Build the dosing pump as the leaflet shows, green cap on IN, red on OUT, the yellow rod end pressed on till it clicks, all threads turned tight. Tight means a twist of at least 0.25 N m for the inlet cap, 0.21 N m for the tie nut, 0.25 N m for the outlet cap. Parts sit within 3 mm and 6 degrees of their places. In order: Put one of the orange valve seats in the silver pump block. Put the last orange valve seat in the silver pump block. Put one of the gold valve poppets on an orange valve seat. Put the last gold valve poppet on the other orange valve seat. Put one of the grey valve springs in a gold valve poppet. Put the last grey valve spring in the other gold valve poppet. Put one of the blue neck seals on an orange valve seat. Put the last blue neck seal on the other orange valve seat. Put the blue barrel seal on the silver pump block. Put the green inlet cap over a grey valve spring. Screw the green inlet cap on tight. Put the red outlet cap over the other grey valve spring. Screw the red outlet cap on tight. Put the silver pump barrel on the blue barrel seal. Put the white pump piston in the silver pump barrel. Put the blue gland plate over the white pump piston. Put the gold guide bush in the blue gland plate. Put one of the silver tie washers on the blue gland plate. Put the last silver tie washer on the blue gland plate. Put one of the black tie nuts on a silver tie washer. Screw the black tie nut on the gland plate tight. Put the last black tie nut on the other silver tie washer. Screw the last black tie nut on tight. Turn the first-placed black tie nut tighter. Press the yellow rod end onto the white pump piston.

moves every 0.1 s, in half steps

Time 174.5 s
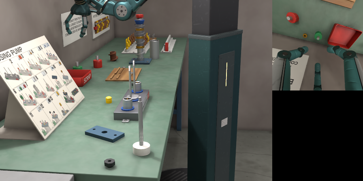C517 R427564719479598503458494409062t500461652i534520652m466520653e488536683

R500518500
R500534500
R500554500
R499570501
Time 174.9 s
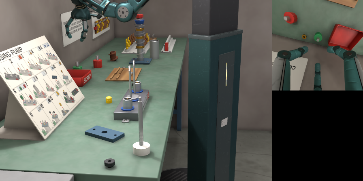C517 R427571719479598503458494409062t500461652i534520652m466520653e490538682

R497578500
R497578500
R496578501
R496578501
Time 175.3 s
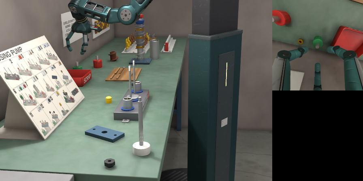C517 R426589719479598503458494409062t500461652i534520652m466520653e493540681

R493578501
R490576501
R487568501
R487558501
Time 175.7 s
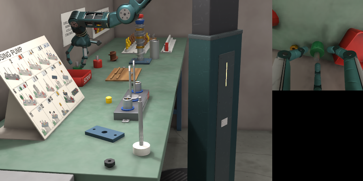C517 R424605719480598503458494409062t500461652i534520652m466520653e491539682

R490542501
R496528501
R499514501
hold
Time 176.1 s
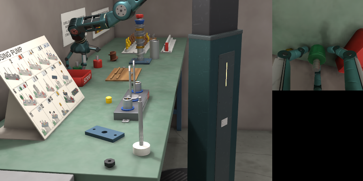C517 R422612720479598503458494409062t500461652i534520652m466520653e487535683

hold
hold
Rt500503500i498499501m503499500
Rt500505500i497498501m504497500
Rt500505500i496498500
